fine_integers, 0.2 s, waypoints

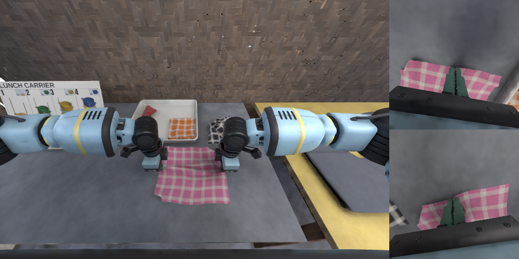R 450 -115 826, 0 0 -100, -100 0 0, 2. L 454 142 825, 1 0 -100, 100 0 1, 2. Base. Head 0 46. Camera 197 0 1307, 70 0 -72, 0 -100 0
44979,-11490,82600,-22113,22222,3,233,45381,14154,82498,22174,22213,96,194,0,0,0,10,7988

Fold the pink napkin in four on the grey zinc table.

44273,-11656,83833,-22119,22244,12,560,44602,14266,83802,22192,22221,85,0,0,3,1,7,7987
